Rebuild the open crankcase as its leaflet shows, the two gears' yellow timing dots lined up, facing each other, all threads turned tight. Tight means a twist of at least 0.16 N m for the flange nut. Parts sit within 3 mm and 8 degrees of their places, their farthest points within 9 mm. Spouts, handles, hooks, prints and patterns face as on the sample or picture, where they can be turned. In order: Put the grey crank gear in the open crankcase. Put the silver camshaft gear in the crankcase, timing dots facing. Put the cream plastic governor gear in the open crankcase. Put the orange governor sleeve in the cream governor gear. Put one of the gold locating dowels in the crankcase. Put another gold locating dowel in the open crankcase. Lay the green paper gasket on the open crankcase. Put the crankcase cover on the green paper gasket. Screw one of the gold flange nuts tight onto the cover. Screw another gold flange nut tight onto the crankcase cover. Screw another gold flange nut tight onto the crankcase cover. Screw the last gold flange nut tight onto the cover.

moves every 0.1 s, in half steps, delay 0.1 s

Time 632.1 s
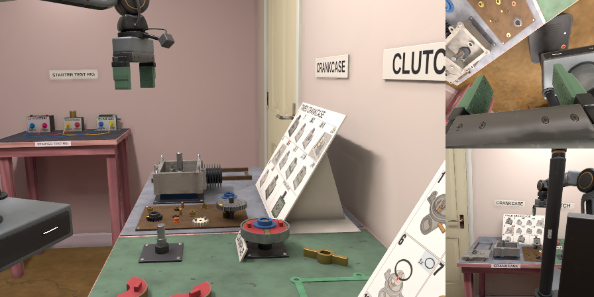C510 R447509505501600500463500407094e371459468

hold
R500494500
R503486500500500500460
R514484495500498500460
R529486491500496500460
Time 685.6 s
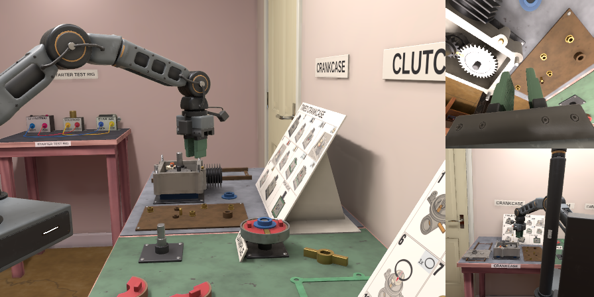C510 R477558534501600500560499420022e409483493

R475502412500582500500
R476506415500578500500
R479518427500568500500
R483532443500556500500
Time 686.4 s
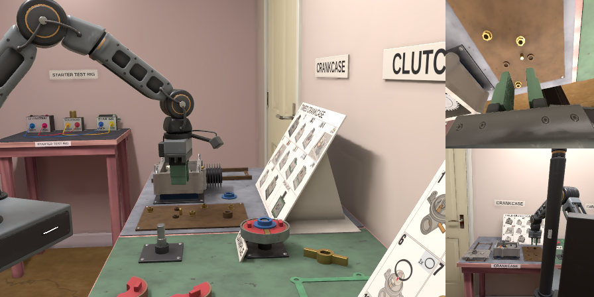C510 R470573511501600500488500401022e405476482

R498536496
R498524499500502500500
R500514500
R500508500
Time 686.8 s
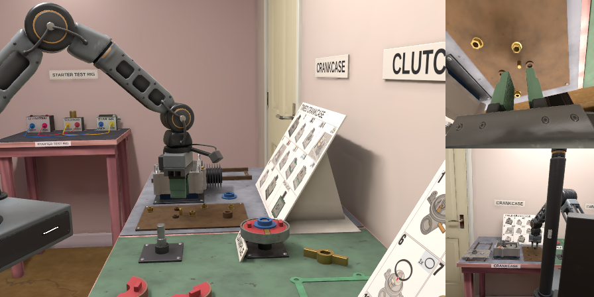C510 R470578510501600500487500401022e408478483

hold
hold
R500500500
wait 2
R500506500
R500512500
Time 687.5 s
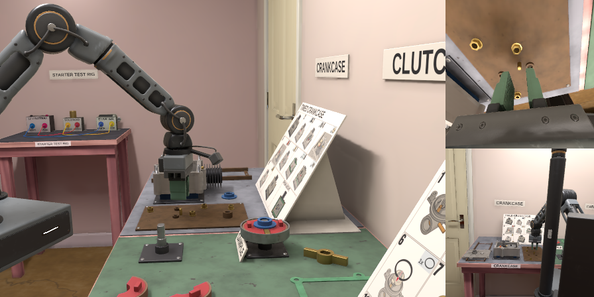C510 R470579510501600500487500401022e408478484

R500522500
R500530500
R500530500
R500522500
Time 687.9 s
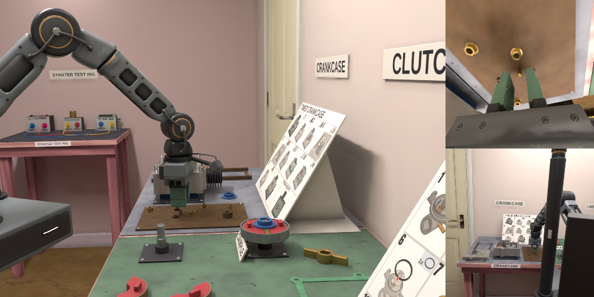C510 R470585510500600500487500401022e410481485

R500512500
R500508500
hold
hold
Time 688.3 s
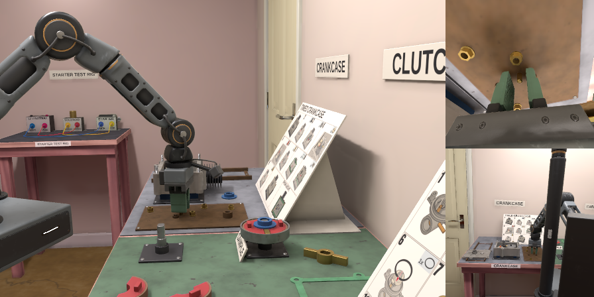C510 R470587510500600500487500401022e411482485

R500498500500500500478
hold
hold
hold
hold
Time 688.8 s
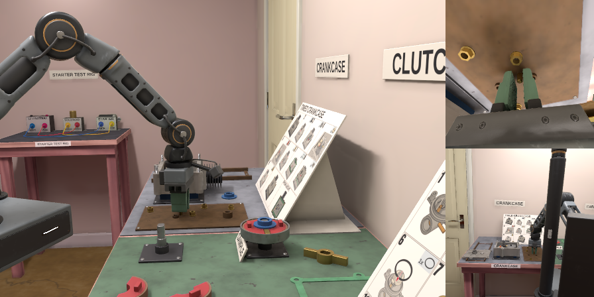C510 R470587511500600500487500401007e411482485

hold
hold
hold
R500492500
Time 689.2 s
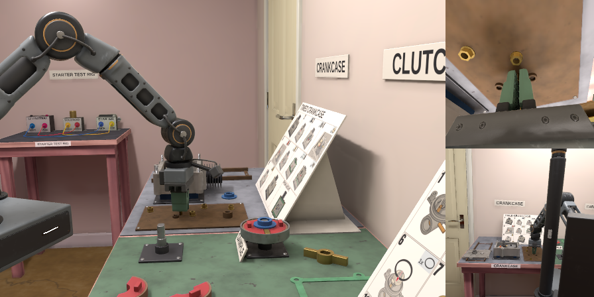C510 R470587511500600500487500401004e411482485

R500482500
R500468500
R499452502500498500500
R497432508500496500500
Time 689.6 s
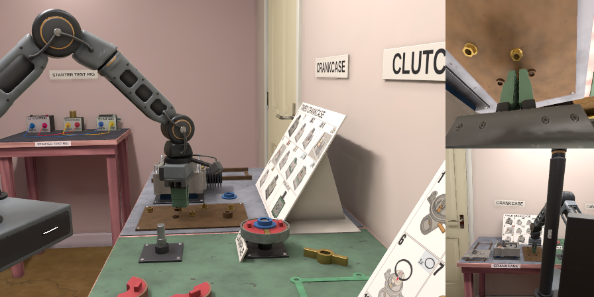C510 R470580511501600500487500401005e408478484

R494420515500492500500
R487422530500484500500
R480434547500476500500
R473450567500466500500
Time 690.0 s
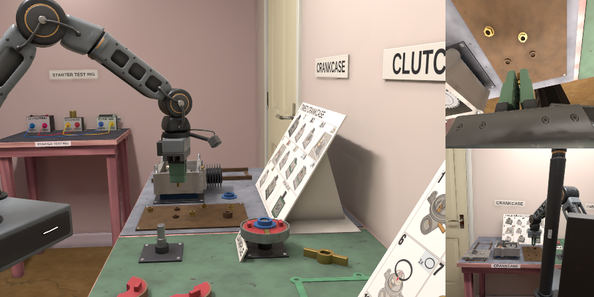C510 R468565516501600500497500400006e401473484

R468468581500458500500
R466484589500454500500
R464496593499454502500
R463500594502454501500
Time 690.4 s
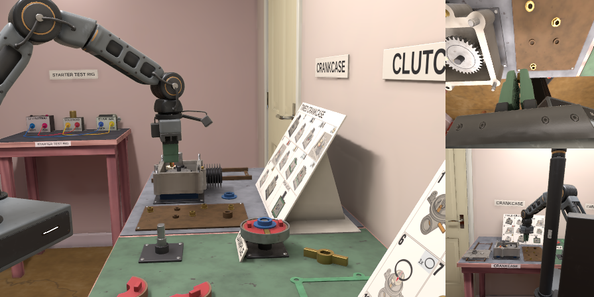C510 R461558534501600500528500404006e398474491

R463502594502452501500
R464500593500452500500
R465500591500454500500
R468500581502460501500
